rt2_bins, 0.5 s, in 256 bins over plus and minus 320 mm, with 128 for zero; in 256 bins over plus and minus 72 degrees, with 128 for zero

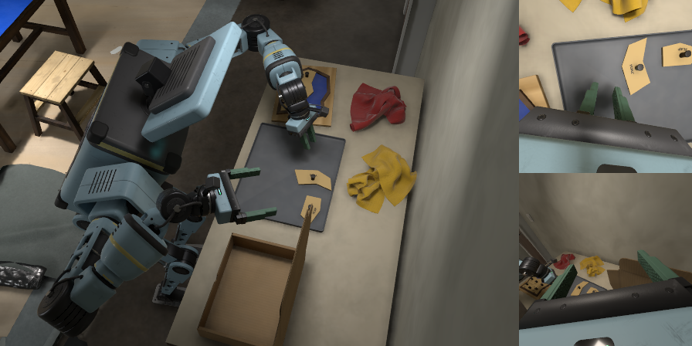R 456 -272 1210, 89 40 -21, 42 -91 4, 110. L 553 145 884, 29 -16 -94, -48 -88 0, 27. Base. Camera 559 -896 2180, -10 57 -82, 99 12 -3

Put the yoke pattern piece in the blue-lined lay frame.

0 128 128 128 128 128 128 0 133 98 119 128 128 90 192 128 128 128
